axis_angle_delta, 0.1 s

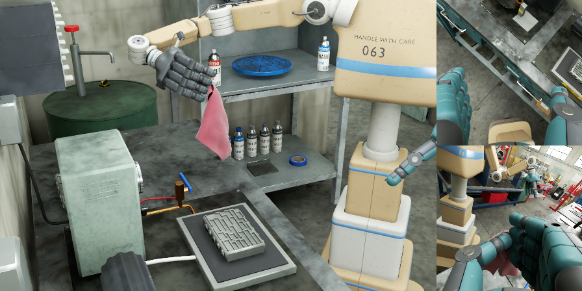R 336 -523 336, 9 95 -31, 93 3 37, 0, tips 0 -8 176, 43 10 182, 14 10 182, -14 10 182, -43 10 182. L 595 176 248, 53 -21 -82, -6 -98 21, 156, tips 0 97 180, 43 -93 183, 14 -93 183, -14 -93 183, -43 -93 183. Camera 1656 127 837, -82 -38 -44, -41 91 -2

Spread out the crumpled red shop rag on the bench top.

right position: 0.0 0.0 0.0; thumb: 0.0 1.8 -1.0; index: 0.0 -0.9 -0.4; middle: 0.0 -0.9 -0.4; ring: 0.0 -0.9 -0.4; little: 0.0 -0.9 -0.4
left position: 0.0 0.0 0.0
